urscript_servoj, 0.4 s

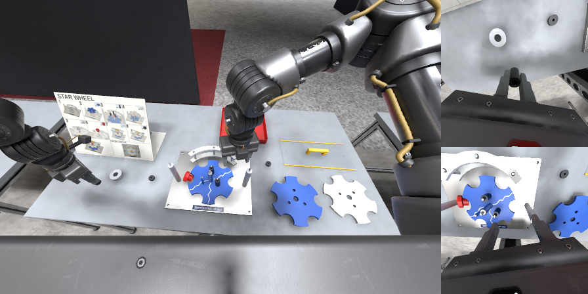R joints 110 6 -107 123 -67 9 15, 387 -55 190, 0 0 -100, 19 -98 0, 69. L joints 116 77 -125 130 -79 -2 -73, 340 465 139, -1 0 -100, -56 -83 0, 20. Torso joints 786. Base. Head 0 54. Camera 123 1 639, 58 0 -81, 0 -100 0
servoj([1.9225, 0.1075, -1.8727, 2.1511, -1.1631, 0.1557, 0.2569]) # right
rq_move(94) # right
servoj([2.0203, 1.3453, -2.1817, 2.2627, -1.3801, -0.0289, -1.2803]) # left
rq_move(209) # left
set_torso([0.786])
set_base([0.000, 0.000, 0.0000])
set_head([-0.0011, 0.9481])

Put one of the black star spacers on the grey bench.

servoj([1.8409, -0.0951, -1.9135, 2.0435, -1.1181, 0.0775, 0.1863]) # right
servoj([1.7330, 1.4168, -2.1827, 2.1304, -1.1693, -0.2146, -1.5019]) # left
rq_move(255) # left
set_base([0.000, 0.000, -0.0003])
